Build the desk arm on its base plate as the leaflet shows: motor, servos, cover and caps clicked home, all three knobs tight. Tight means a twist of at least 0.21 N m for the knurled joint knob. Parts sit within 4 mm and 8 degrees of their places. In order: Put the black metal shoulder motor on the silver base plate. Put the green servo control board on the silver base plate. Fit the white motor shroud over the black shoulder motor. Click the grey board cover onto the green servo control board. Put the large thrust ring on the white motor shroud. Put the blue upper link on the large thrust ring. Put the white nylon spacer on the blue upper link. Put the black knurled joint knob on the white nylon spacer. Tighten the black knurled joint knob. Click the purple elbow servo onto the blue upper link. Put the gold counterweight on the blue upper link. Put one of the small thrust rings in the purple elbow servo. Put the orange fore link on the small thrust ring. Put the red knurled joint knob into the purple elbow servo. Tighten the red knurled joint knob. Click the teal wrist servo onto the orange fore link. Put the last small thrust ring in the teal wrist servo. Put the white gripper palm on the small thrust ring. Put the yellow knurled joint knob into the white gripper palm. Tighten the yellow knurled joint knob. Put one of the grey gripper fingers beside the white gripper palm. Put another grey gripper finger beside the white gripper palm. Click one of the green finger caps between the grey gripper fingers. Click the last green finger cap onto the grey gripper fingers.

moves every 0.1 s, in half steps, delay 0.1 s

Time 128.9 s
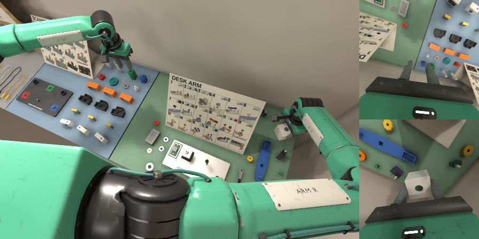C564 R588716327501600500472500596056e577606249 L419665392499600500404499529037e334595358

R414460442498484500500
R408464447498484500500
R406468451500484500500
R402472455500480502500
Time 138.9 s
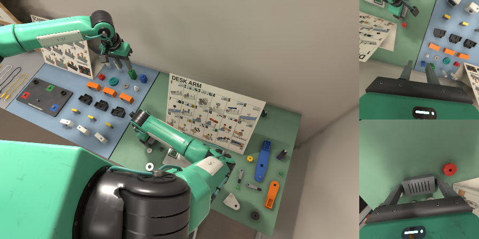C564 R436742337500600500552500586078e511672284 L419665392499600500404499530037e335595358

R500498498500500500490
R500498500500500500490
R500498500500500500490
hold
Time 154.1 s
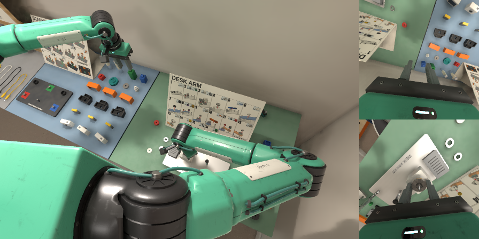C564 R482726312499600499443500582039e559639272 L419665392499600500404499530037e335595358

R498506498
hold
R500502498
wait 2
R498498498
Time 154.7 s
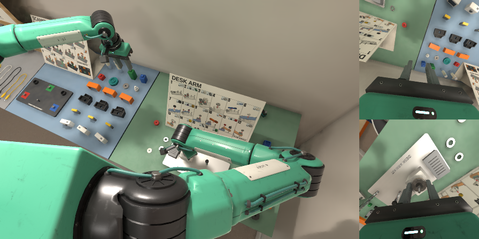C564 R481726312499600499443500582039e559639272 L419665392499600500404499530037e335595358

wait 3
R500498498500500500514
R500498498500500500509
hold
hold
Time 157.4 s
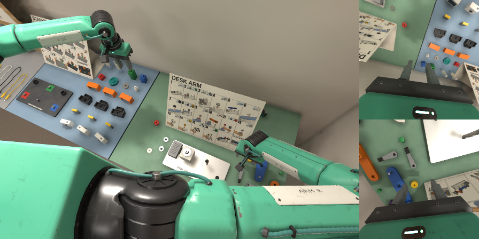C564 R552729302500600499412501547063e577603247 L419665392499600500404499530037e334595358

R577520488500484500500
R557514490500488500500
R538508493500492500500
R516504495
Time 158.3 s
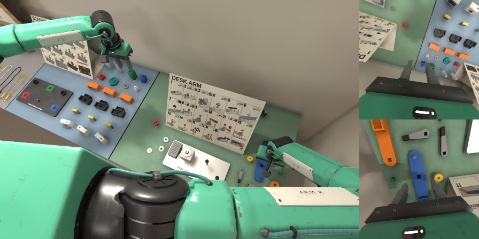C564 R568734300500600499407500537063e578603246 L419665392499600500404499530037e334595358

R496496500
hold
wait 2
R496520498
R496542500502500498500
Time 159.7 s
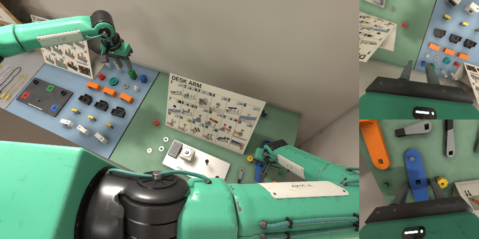C564 R568743300501600499407501537043e576609251 L419665392499600500404499530037e334595358

R498498498500500500490
R498498498500500500490
R498498498500500500490
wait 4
R496484498500502500500
R490470499500504500500
R478452500500512500500
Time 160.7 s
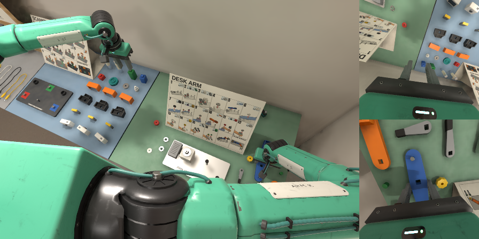C564 R568741300501600499407501538043e576607250 L419665392499600500404499530037e334595358

R460438503500520500500
R442428504500530500500
R424426508500540500500
R412428508500548500500
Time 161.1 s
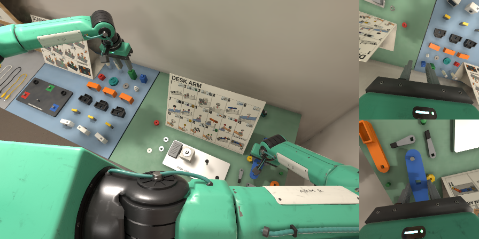C564 R559729301501600499415501553043e578600246 L419665392499600500404499530037e334595358

R408430509500550500500
R405438511500552500500
R403448511500554500500
R394464510500558502500
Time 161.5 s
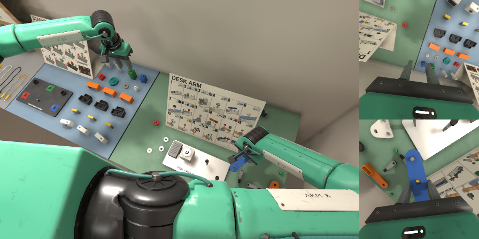C564 R540715304501600500440501580043e578599246 L419665392499600500404499530037e334595358

R390476510500560502500
R387490512500562500500
R387496512500564500500
R385500512500564500500e474578556
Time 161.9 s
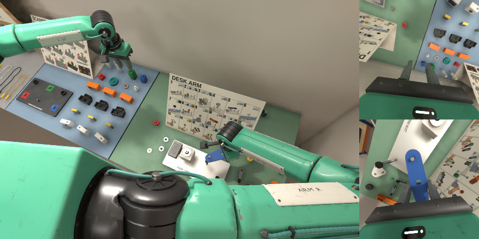C564 R517711307501600500480500598043e575611254 L419665392499600500404499530037e334595358

R386502510500562500500e466582559
R393506512500560500500e458586555
R398510509500556500500e453586548
R418512508502544500500e457570539
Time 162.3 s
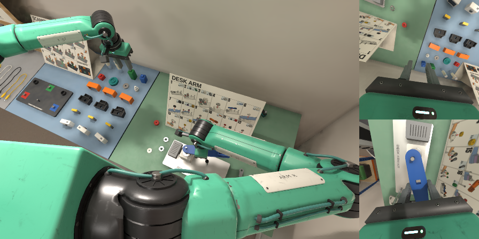C564 R494712309501600499524500597043e567628264 L419665392499600500404499530037e335595358

R440512504502532500500
R468506500500518500500
hold
hold
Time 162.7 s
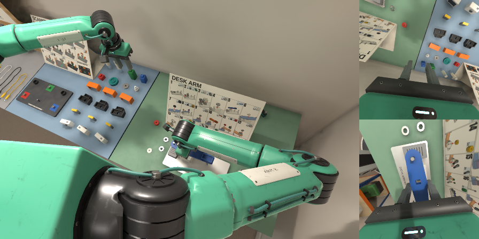C564 R484715311501600500543500590043e563636268 L419665392499600500404499530037e335595358

hold
hold
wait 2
R500500498
hold
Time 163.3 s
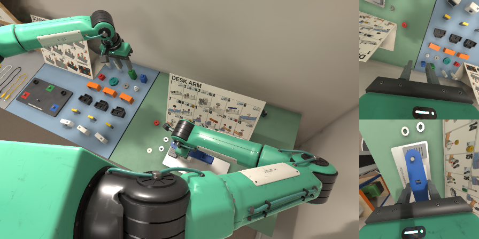C564 R484715311500600500543500590043e563635268 L419665392499600500404499530037e335595358

hold
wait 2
R498500498
R498502498
R498504498
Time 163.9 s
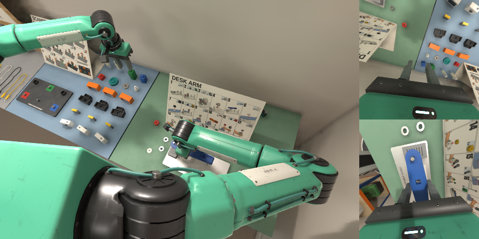C564 R484715311500600500543500590043e563636268 L419665392499600500404499530037e335595358

R500506498
R500508498
R498508498
R498508498
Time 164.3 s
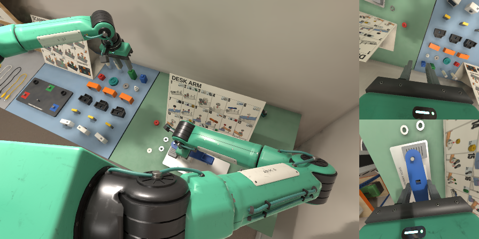C564 R484717311501600500543500590043e562636268 L419665392499600500404499530037e335595358

R498508498
R498508498
R498508498
R498508498
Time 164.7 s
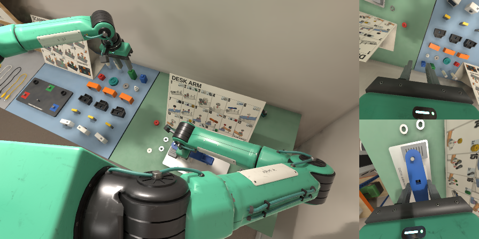C564 R484719311500600500543500590043e562637268 L419665392499600500404499530037e335595358

R498508498
R498508498
R498510498
R498510498
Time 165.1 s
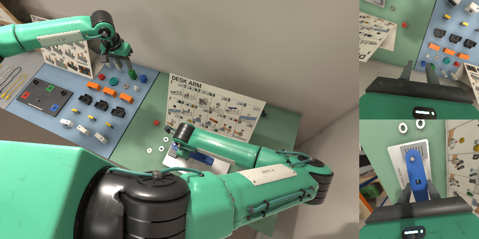C564 R484721310500600500543500590043e561638267 L419665392499600500404499530037e335595358

R498508498
R498508498
R498508498
R500508498
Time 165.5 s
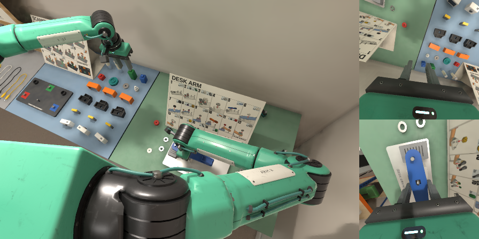C564 R484724310500600500543500590043e561639267 L419665392499600500404499530037e335595358

R500506498
hold
hold
hold
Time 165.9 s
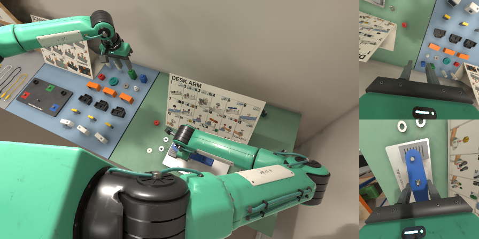C564 R484724310500600500543500590043e561639267 L419665392499600500404499530037e335595358

R500498498
hold
hold
R498498500
R498498500500500500514
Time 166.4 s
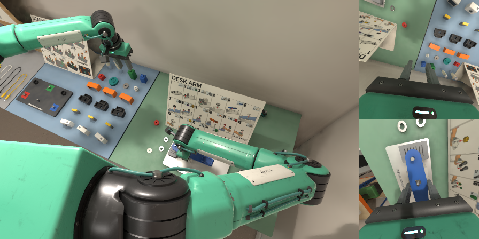C564 R484724310500600500543500590043e561639267 L419665392499600500404499530037e335595358

R498500498500500500509
hold
R498498498
R498492498
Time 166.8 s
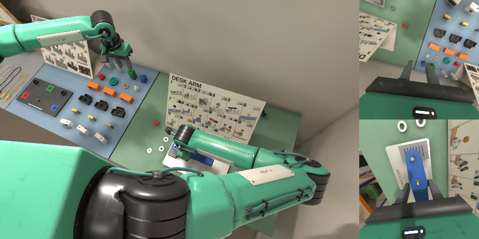C564 R484724310500600500543500590052e561639267 L419665392499600500404499530037e335595358

R496484498
R490472501
R472460504
R452456507500500500492
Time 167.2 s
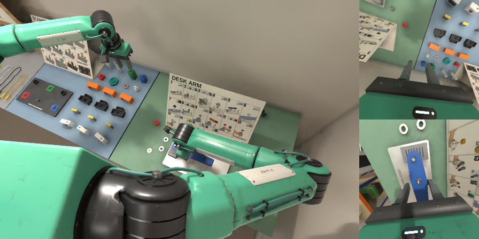C564 R482719311500600500543500590052e561639269 L419665392499600500404499530037e335595358

R431462511
R413476514
R405496515
R407518515
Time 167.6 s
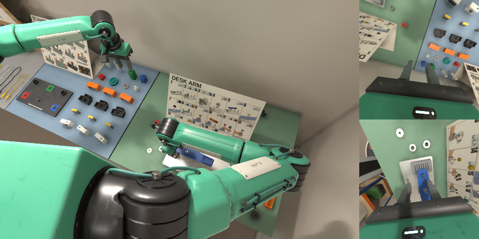C564 R466714314500600500543500590044e550648278 L419665392499600500404499530037e335595358

R411538515
R415554514
R415562514
R419564514
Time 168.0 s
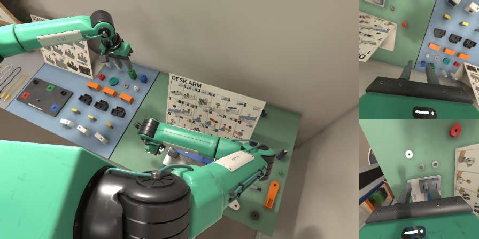C564 R448725317501600500543500590044e534660285 L419665392499600500404499530037e335595358

R425560513
R435554511
R450540508502500500500
R468526504
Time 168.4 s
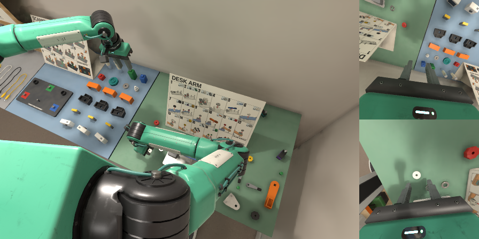C564 R434736320501600500543500590044e520666288 L419665392499600500404499530037e335595358

hold
R496502498
hold
hold
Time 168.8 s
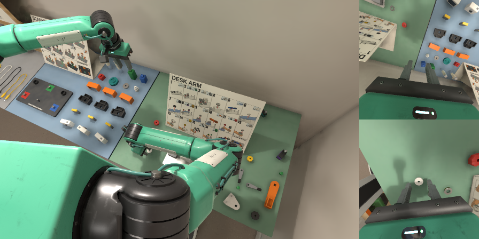C564 R432738320501600500543499590044e518667289 L419665392499600500404499530037e335595358

hold
hold
hold
R502498498
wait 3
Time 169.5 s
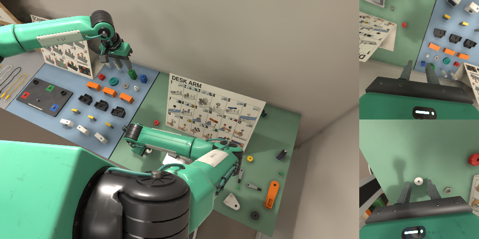C564 R432738320501600500543499590044e518667289 L419665392499600500404499530037e334595358

R500512498
R500524496
R502526496
R502520498
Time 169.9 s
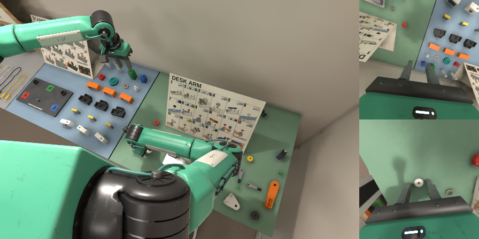C564 R432742320501600500543499590044e517668288 L419665392499600500404499530037e335595358

R500512498
hold
R500500498500500500460
R500500498500500500460
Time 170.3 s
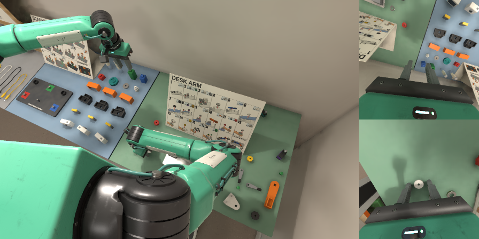C564 R432743320501600500543499590042e517668288 L419665392499600500404499530037e335595358

R500500498500500500460
R500500498500500500475
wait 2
R502490498
R508476497
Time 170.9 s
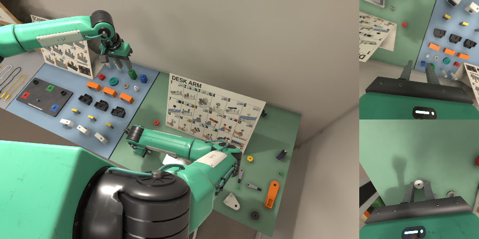C564 R432743320501600500543499590025e517668288 L419665392499600500404499530037e335595358

R520460497
R532448494
R549440488
R563436485
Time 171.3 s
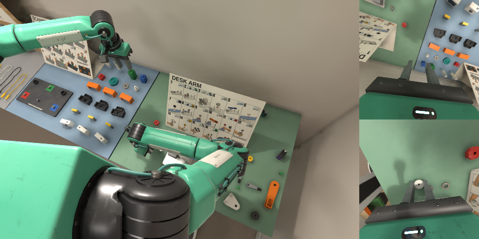C564 R439733319500600501543499590025e525664287 L419665392499600500404499530037e334595358

R571434485
R573434487
R575438485
R577442484
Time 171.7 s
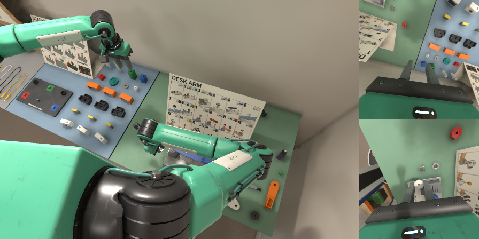C564 R454719316500600501543499590025e541655283 L419665392499600500404499530037e334595358

R581454484
R583470484
R583490484
R579504482
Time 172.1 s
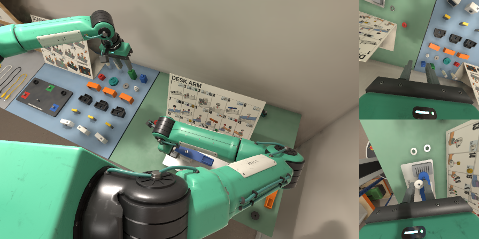C564 R472713313500600500543500590025e555644275 L419665392499600500404499530037e334595358

R561510486
R543510491
R522506496
R506502498
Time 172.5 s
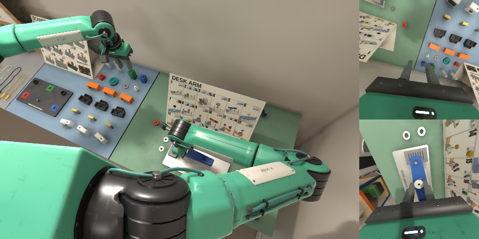C564 R482715312500600500543500590025e561638269 L419665392499600500404499529037e335595358

hold
hold
R498498498
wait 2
R496498498
hold
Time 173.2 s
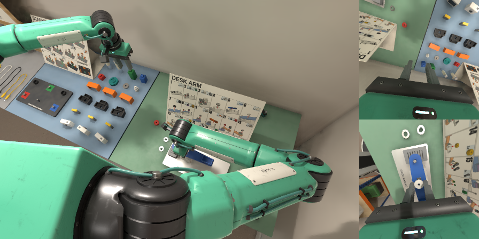C564 R482715312501600500543500590025e561638269 L419665392499600500404499530037e335595358

hold
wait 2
R498500498
R498502498
R498506498
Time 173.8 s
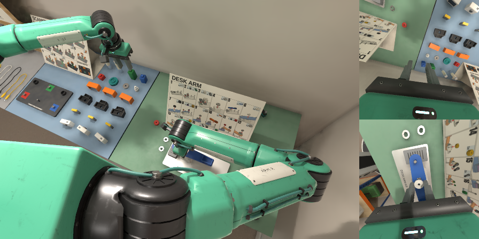C564 R482715312501600500543500590025e561638269 L419665392499600500404499530037e335595358

R498508498
R498508498
R498508498
R498510498
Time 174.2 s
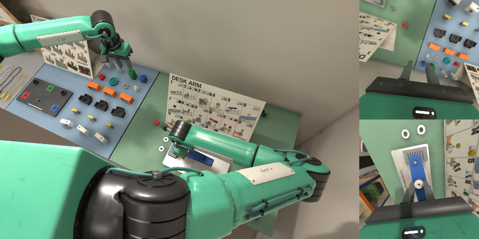C564 R482717312501600500543500590025e561639269 L419665392499600500404499530037e335595358

R498510498
R498510498
R498508498
R498508498
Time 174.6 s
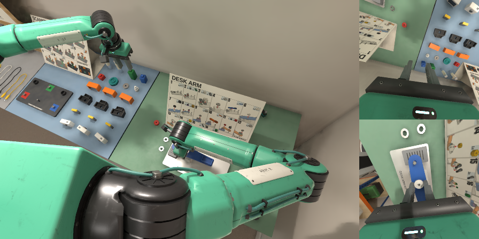C564 R482720312501600500543500590025e560640269 L419665392499600500404499530037e335595358

R498510498
R498510498
R498506498
hold
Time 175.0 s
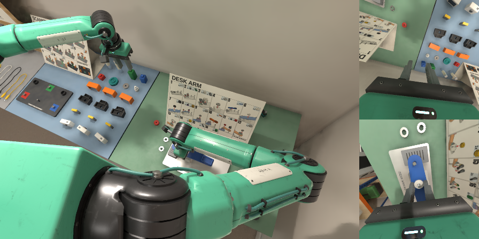C564 R482721312501600500543500590025e560640269 L419665392499600500404499530037e335595358

hold
R498498498
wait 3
R498498498500500500514
R498498498500500500510
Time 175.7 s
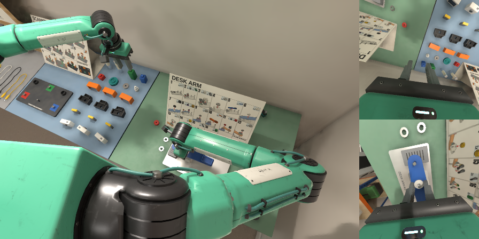C564 R482721312501600500543500590025e560640269 L419665392499600500404499530037e335595358

hold
hold
R498488498
R498462498
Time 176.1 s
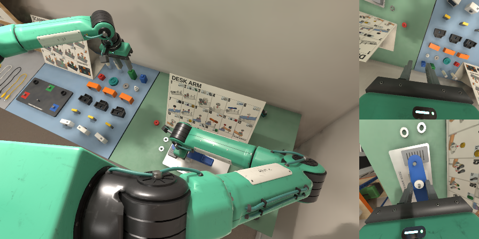C564 R482721311501600500543500590035e560640269 L419665392499600500404499530037e335595358

R500448498
R500466498
hold
R498498498
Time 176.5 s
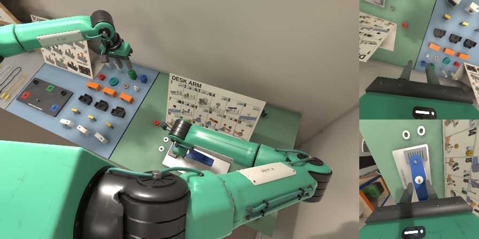C564 R482714311501600500543500590035e561638269 L419665392499600500404499530037e335595358

hold
Re496508496
Re490524477
R498500498e483540459
Re476548452
